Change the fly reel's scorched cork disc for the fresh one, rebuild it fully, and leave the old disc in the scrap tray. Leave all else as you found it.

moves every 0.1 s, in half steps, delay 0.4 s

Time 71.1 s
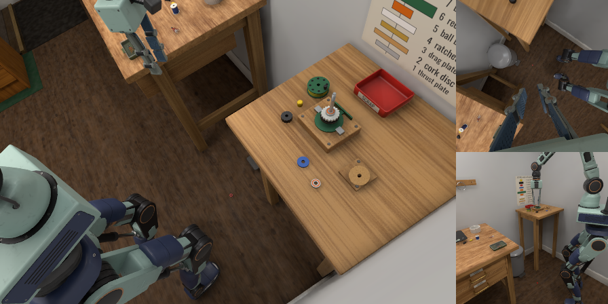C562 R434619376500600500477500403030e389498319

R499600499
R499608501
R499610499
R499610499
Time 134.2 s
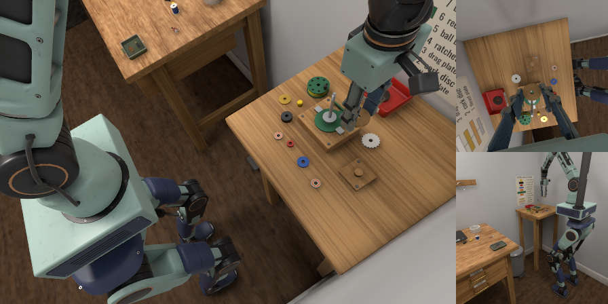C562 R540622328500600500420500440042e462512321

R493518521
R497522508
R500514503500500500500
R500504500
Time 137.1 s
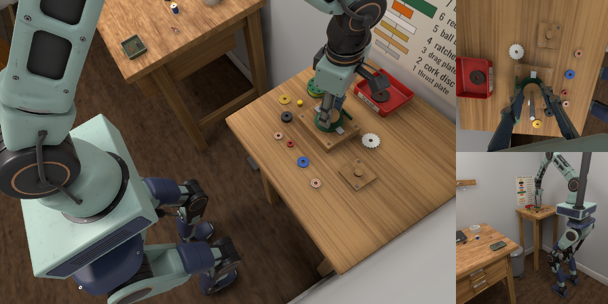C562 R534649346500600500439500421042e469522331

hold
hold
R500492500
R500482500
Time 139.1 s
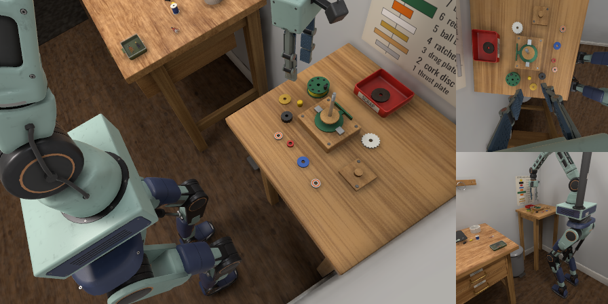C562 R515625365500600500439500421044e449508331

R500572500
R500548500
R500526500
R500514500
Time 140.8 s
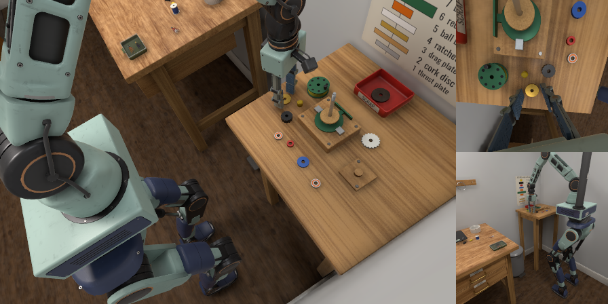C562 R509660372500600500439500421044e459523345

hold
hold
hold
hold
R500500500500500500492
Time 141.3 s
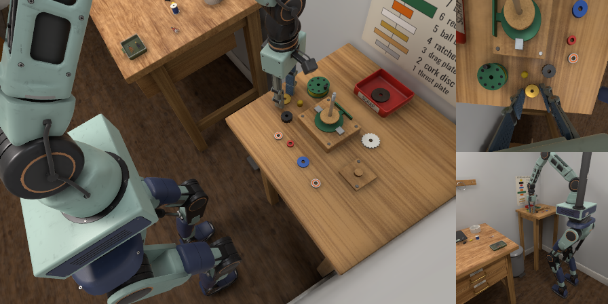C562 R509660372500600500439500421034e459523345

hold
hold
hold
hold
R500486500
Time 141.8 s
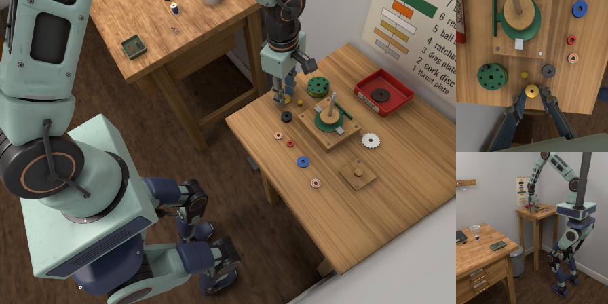C562 R509660372500600500439500421033e459523345

R500470500
R500444500
R500422500
R500402500
R503396494
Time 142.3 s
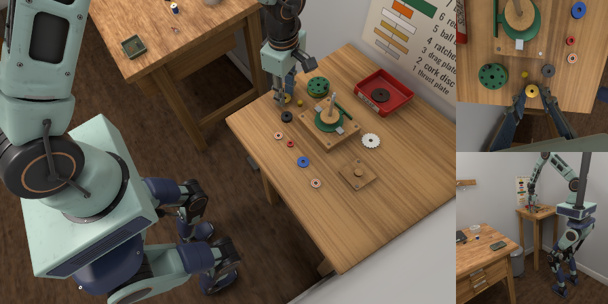C562 R509659372500600500439500421033e459522344

R516398484
R530404470
R550430451
R565454435
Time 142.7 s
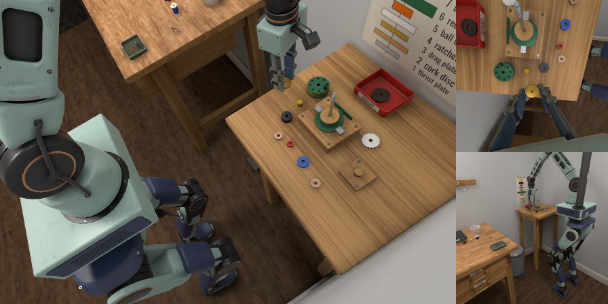C562 R509641371500600500439500421033e452514339

R574478427
R572494428
R560504441
R544510456
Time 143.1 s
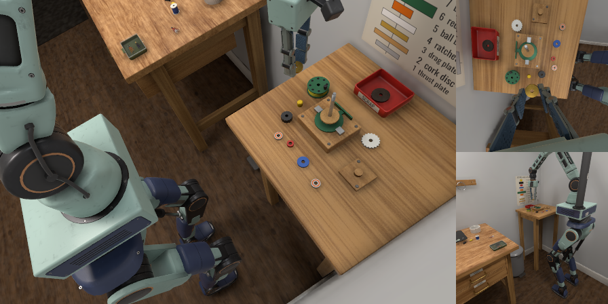C562 R517622363500600500439500421033e448508331

R526516475
R511520489
R503516497
hold
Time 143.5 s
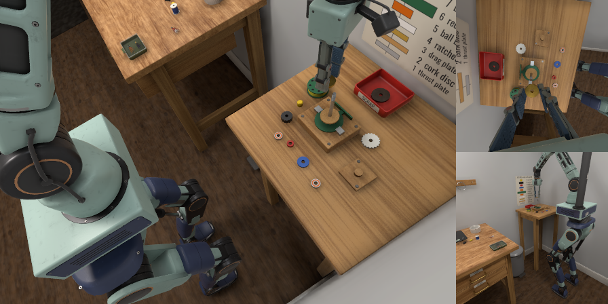C562 R531621349499600500439500421033e456510327

hold
hold
R499504499
R500508497
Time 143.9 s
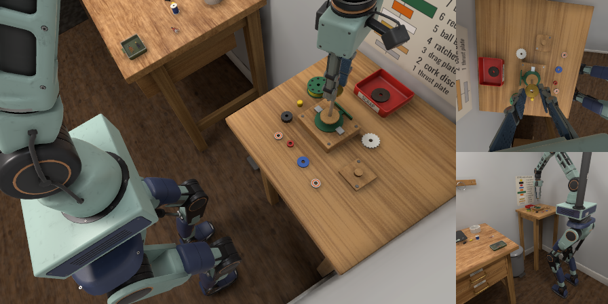C562 R534625347500600500439500421033e459512327

R501510499
R501510499
hold
hold
hold
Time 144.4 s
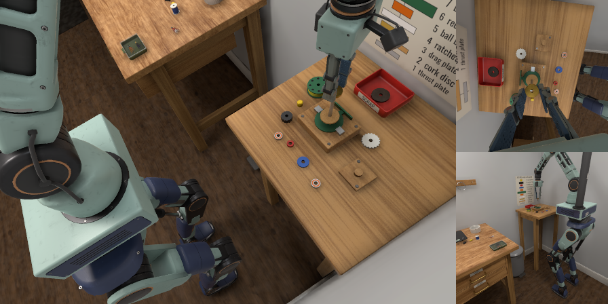C562 R534625347500600500439500421033e459512327

R500512500
R500528500
R500548500
R500560500
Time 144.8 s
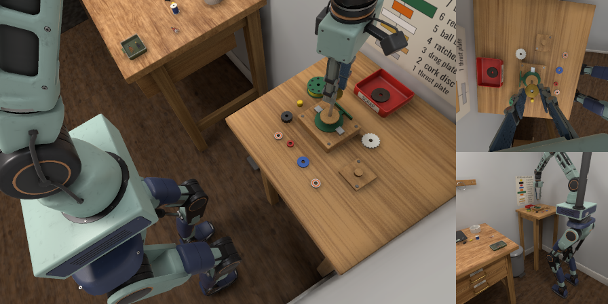C562 R534627346500600500439500421033e460513327

R500564500
R500562500
R500548500
R500528500
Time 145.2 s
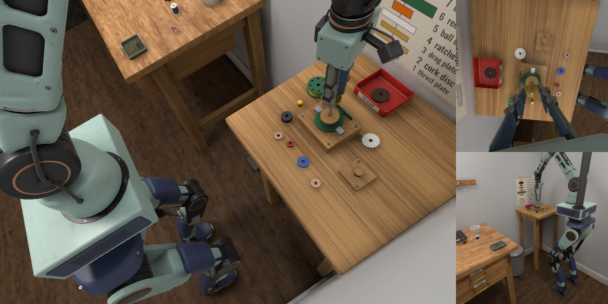C562 R534633346500600500439500421033e462515328

R500512500
hold
R500500500
hold
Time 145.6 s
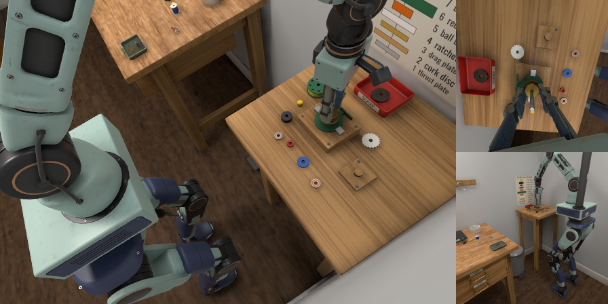C562 R534645347500600500439500421033e467520331

R500500500500500500510
hold
hold
hold
R500498500
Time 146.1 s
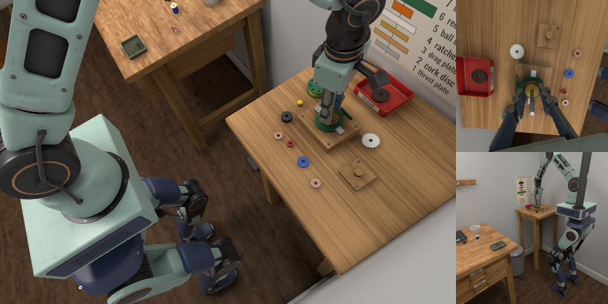C562 R534647347500600500439500421033e468521331

R500488500
R500474500
R500450500
R500428500
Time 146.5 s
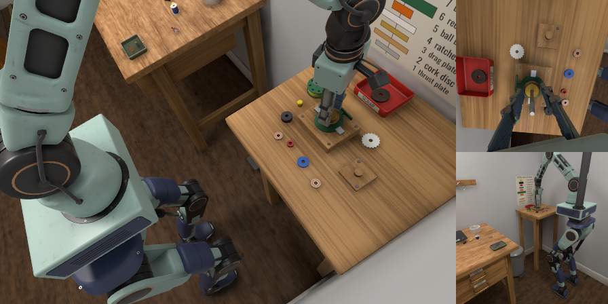C562 R534647347500600500439500421043e468521331

R500412500
R503410500
R516430490
R534456480500500500507
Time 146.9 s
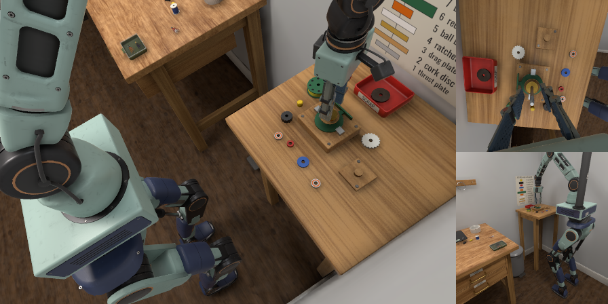C562 R534639346500600500439500421043e465518330

R558486468
R577510458
R578540456
R568562461
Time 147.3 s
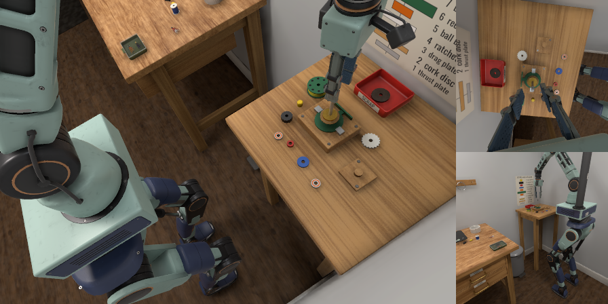C562 R536622345501600500439500421043e459512326

R547582473
R527596485
R511598494
R504586499
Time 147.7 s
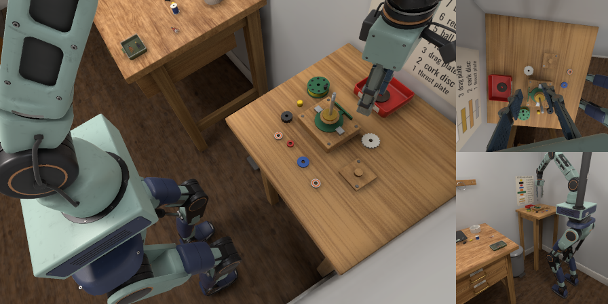C562 R551626337500600500439500421050e470520324

R500562500
R499538501
R497520500
R500510500
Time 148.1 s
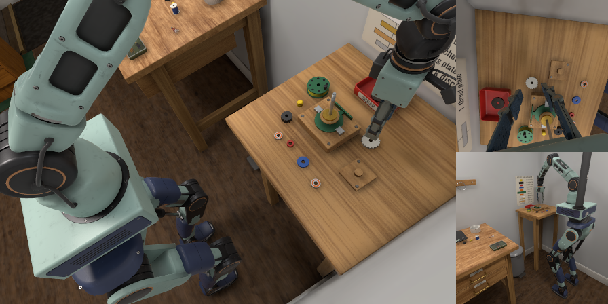C562 R557646334500600500439500421050e480531324

R500504500
R500500500
hold
hold
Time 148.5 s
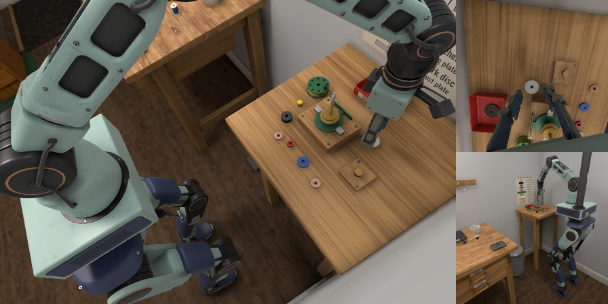C562 R557654334500600500439500421050e483536325

R500512500
R500524500
R500532500
R500528500
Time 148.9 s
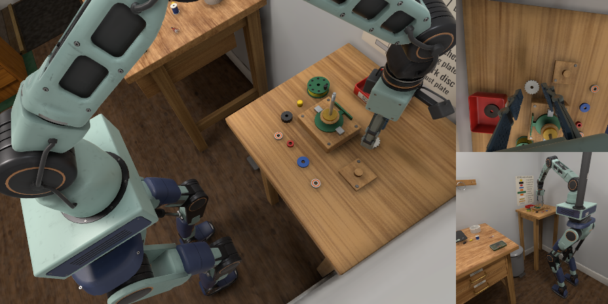C562 R557654334500600500439500421050e483536325

R497516500
R500504500
hold
R500500500500498500483
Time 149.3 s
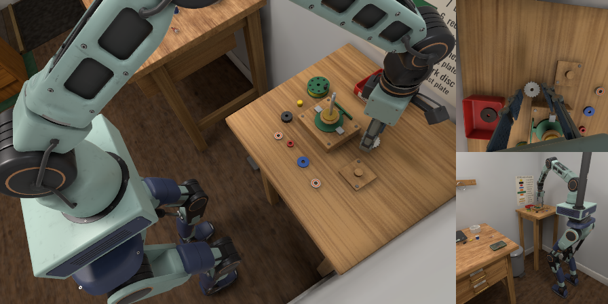C562 R557659334500600500439500421050e484538326

hold
R500500500500500500500
hold
hold
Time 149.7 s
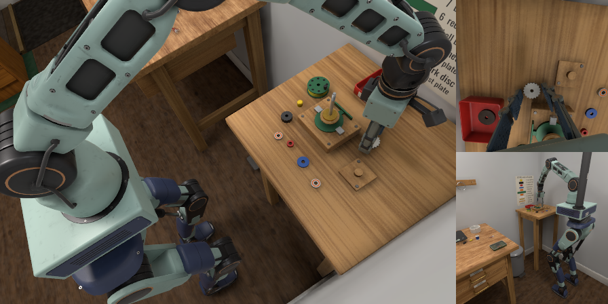C562 R557660334500600500439500421050e485539326

hold
R500500500500500500492
hold
hold
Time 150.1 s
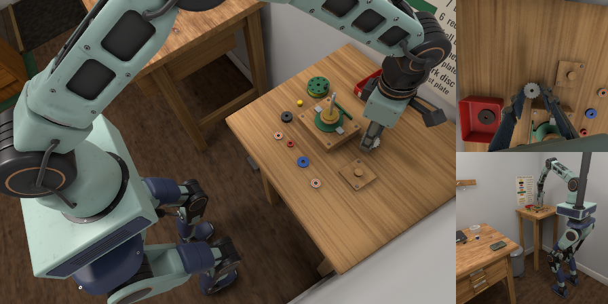C562 R557660334500600500439500421039e485539326

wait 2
R500490500
R500476500
R500454500
R500434500
R500416500
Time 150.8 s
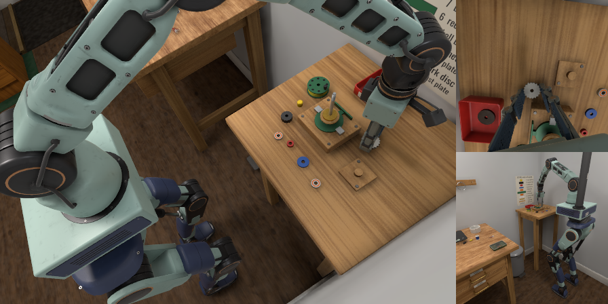C562 R557660334500600500439500421039e485539326

R499404501
R490402507
R480406511
R459420521
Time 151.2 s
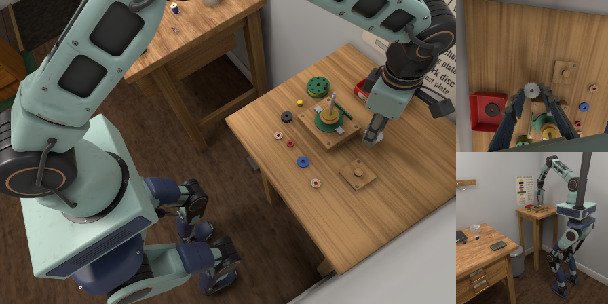C562 R557651334501600500439501421039e482534325

R440434531
R429460539
R428480541
R439500535500500503500
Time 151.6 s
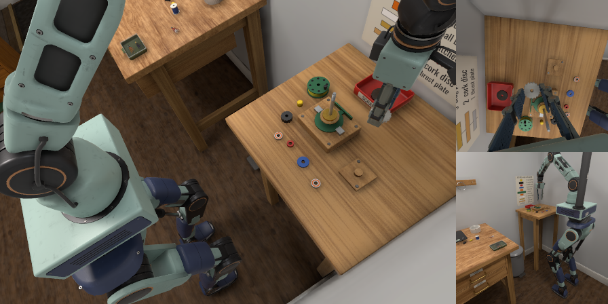C562 R555630335501600500439501421039e474524324

R455510525
R476518515
R489520506
R497514503
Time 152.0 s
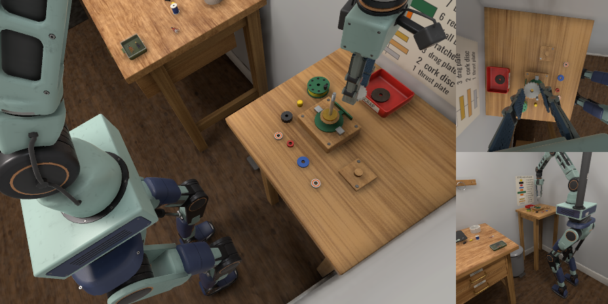C562 R540621343501600500439501421039e462513325

R500506500
hold
hold
R500504503
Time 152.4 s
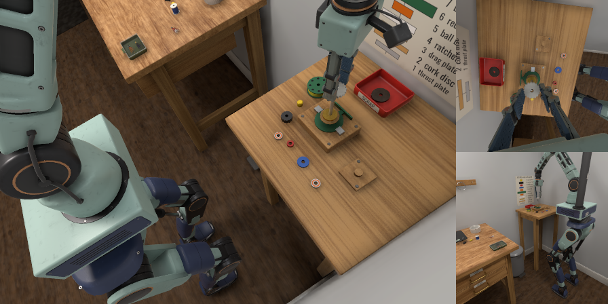C562 R534624346500600500439500421039e459512326

R500508503
R500510503
R500510500
hold
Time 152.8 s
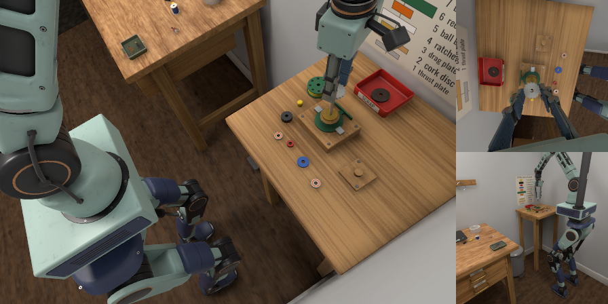C562 R534624346500600500439500421039e459512326

R500502500
hold
hold
R500512500
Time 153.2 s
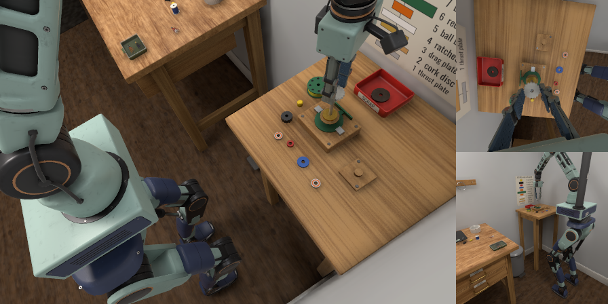C562 R534627347500600500439500421039e460513327

R500526500
R500544500
R500558500
R500562500
R500558500
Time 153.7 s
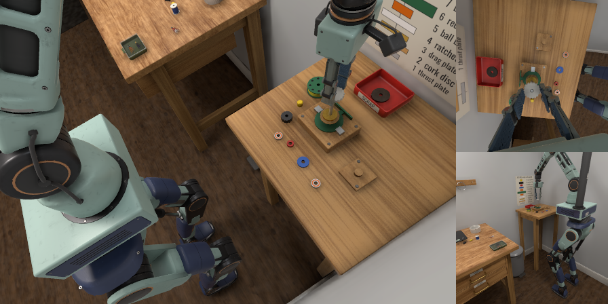C562 R534628347500600500439500421039e460513327

R500544500
R500528500
R499512499
hold
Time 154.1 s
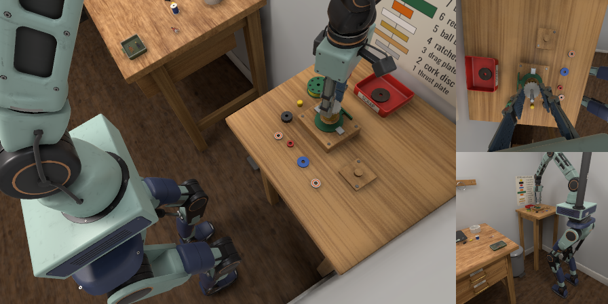C562 R534640347500600500439500421039e464517329

hold
hold
R500500500500500500510
hold
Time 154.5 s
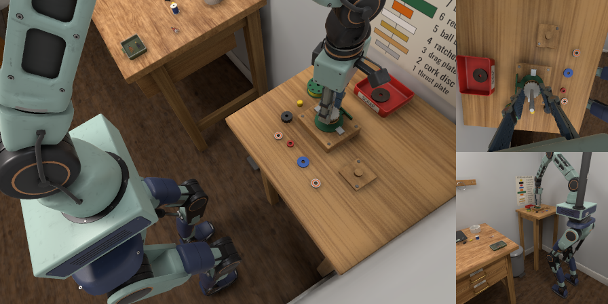C562 R533646347500600500439500421039e467520330

hold
hold
R500494500
R500482500
R500460500
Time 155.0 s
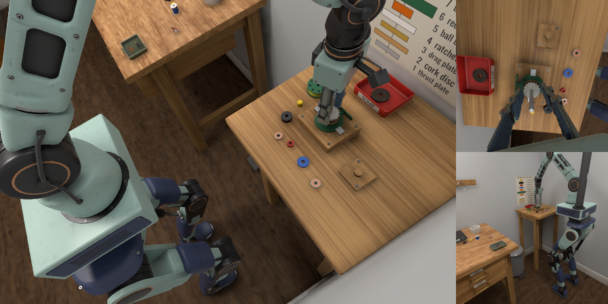C562 R533646347500600500439500421049e467520330

R500436500
R500418500
R499410501
R484426499
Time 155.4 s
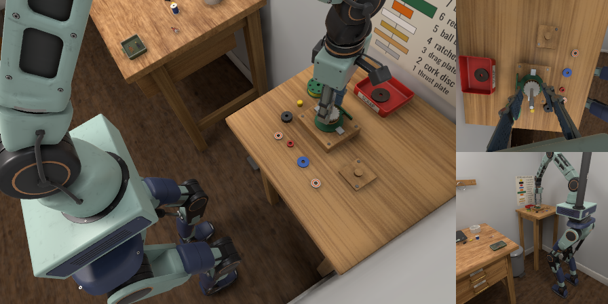C562 R533643347500600500439500421049e466519330

R462452496
R435480491499500501483
R412500488
R404522488
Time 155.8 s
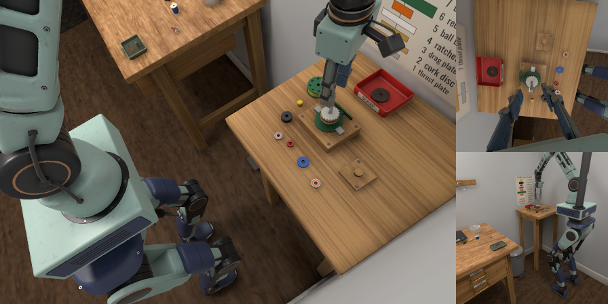C562 R533625347500600500439501421049e460513327

R407544488
R425568490
R449586494
R472596497
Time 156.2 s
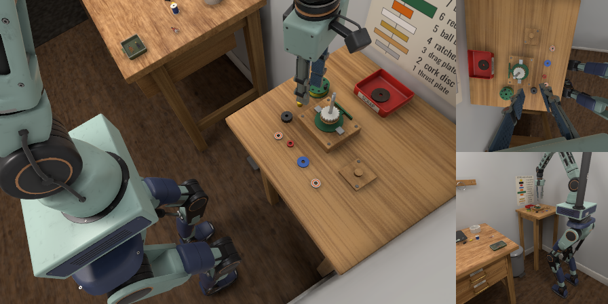C562 R518622345500600500439500421034e449505323

R489594497
R497576500
R500552500
R500528500
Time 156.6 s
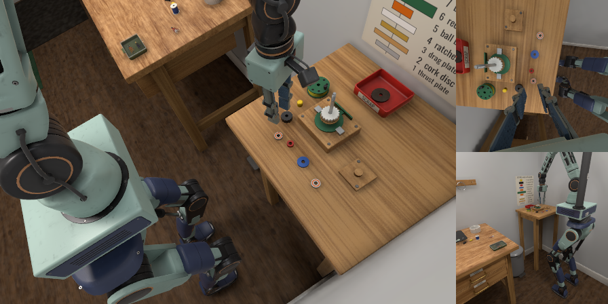C562 R503638343500600500439500421032e445503323

R500514500
R500508500
hold
hold
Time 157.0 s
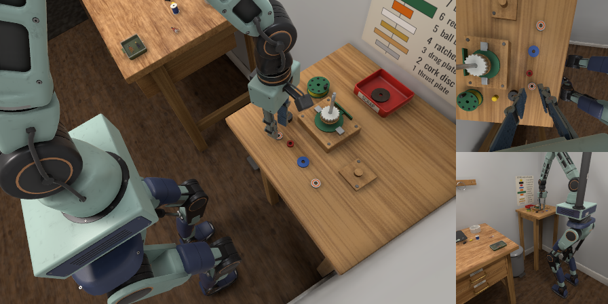C562 R503652343500600500439499421032e454510328

hold
R500510500
R500524500
R500530500
R500528500
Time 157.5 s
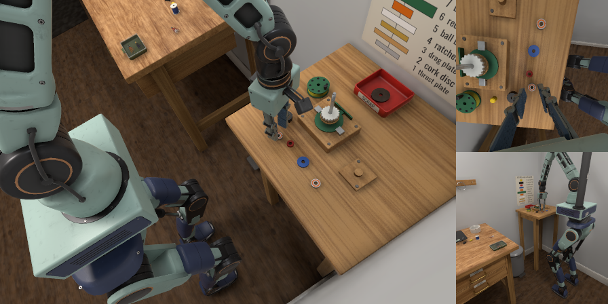C562 R503654343500600500439500421032e456511329

R500516500
hold
hold
R500500500500500500483
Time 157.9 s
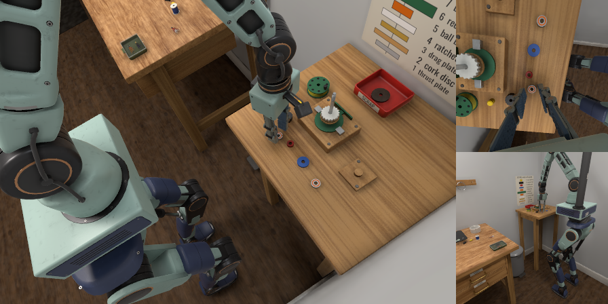C562 R503658343500600500439500421032e458513330

hold
hold
hold
hold
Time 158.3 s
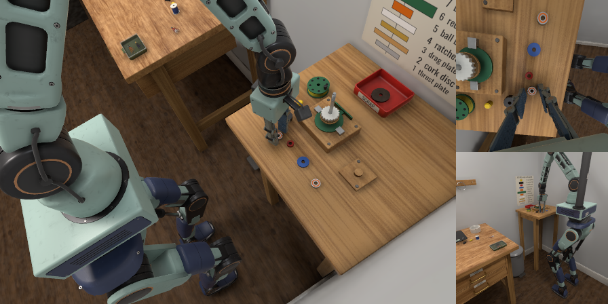C562 R503660343500600500439500421032e460514331

R500500500500500500491
hold
hold
R500488500
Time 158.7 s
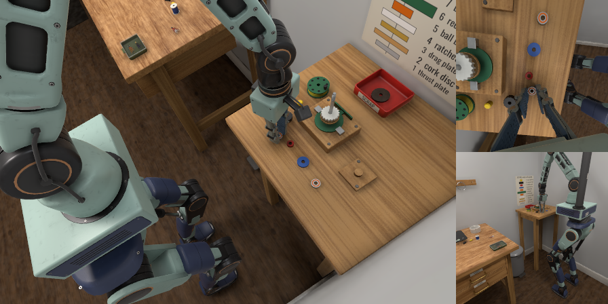C562 R503660343500600500439500421021e460514331

R499472501
R499448501
R500428500500500500500
R501410499
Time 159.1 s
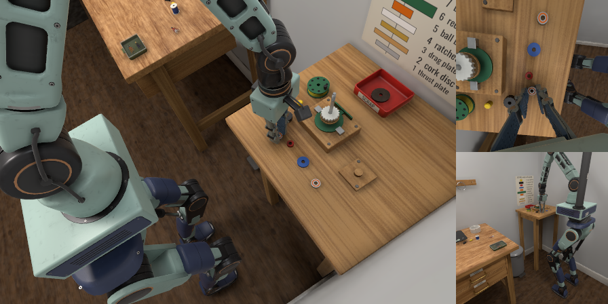C562 R503660343500600500439500421021e460514331

R503402500
R517400503
R534406506
R559424509
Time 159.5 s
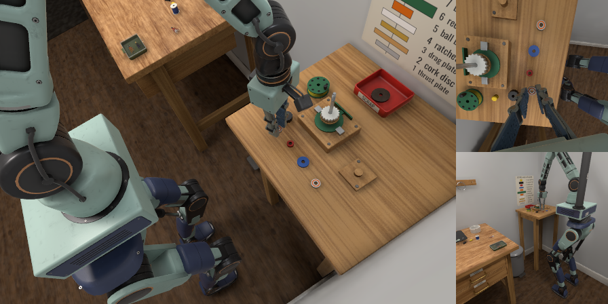C562 R503650343500600500439500421021e453509328

R582446512
R596472512
R596492512
R581504510
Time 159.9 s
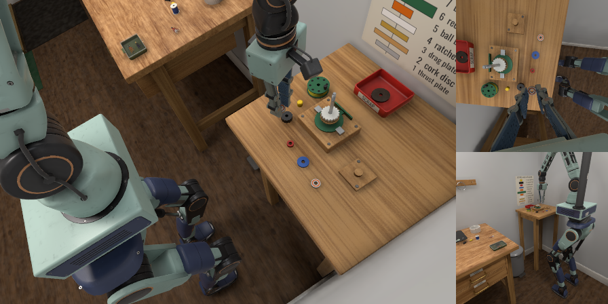C562 R506628343500600500439500421021e442501321

R559510509
R534518506
R514522503
R503514500
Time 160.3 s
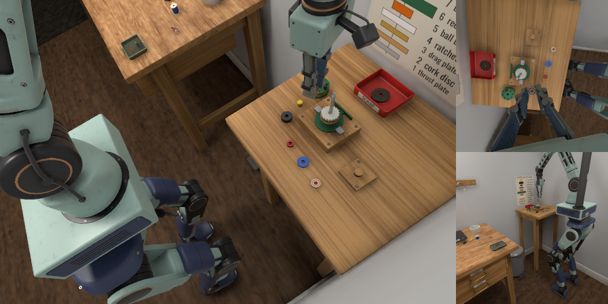C562 R525620346499600500439499421021e452507324

hold
R500500500
hold
hold
